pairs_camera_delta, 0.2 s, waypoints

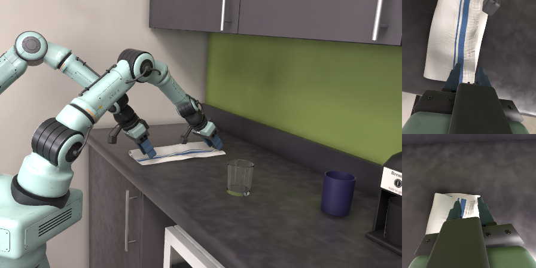R 54 39 1655, 46 61 65, 70 21 -69, 40. L -185 63 1501, 41 76 51, 56 23 -79, 40. Camera 1373, 6 -97 -24

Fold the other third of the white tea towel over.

R: position x=+10 y=-15 z=-18 rotation rx=+0.1 ry=+0.0 rz=+0.1 | L: position x=+10 y=-15 z=-16 rotation rx=+0.0 ry=-0.1 rz=+0.0
